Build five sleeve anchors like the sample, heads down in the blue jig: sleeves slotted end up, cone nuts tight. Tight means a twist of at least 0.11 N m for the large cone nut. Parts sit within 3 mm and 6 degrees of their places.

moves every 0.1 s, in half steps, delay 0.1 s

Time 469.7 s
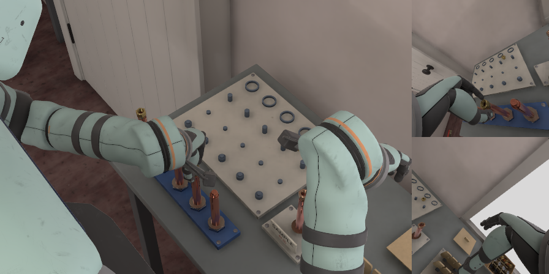C551 R554680373500600500580500560081t513490603i518589604m503590605e527686305 L493718412500600500468500405015t513480604i513441605m505464562e419691421

Lt500495500i500505500
L499498498500502500500
L499498498500504500500i500505500
Lt499496500i500505500
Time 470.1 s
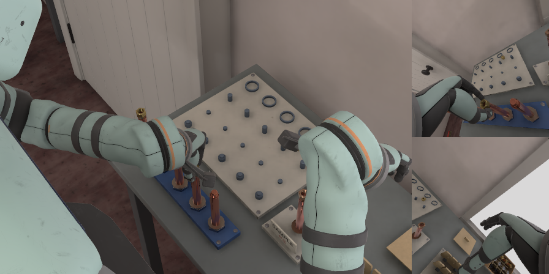C551 R554680373500600500580500560081t513490603i518589604m503590605e527686305 L493719412500600500467500406010t513477604i513444605m505464562e419691421

L499496498500504500500t499496500i500505500
L497496499500508500500i500506500
L497498499500516500500t500498499i500504499
L499498498500532500500t501493498i502509497m500500498e497456559
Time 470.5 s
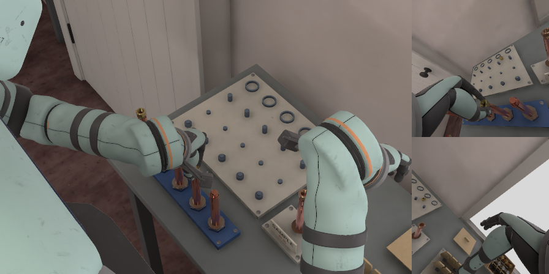C551 R554680372500600500580500560081t513490603i518589604m503590605e527686305 L493718412500600500463500407006t513474605i513447606m505463562e419689424

L499498498500544500500t501487496i502513495m500500497
L498498501500542500500t501486496i502513495
L497496499499538498500t500485495i502513495m500500497
L499496498499534498500m500500497e492454543
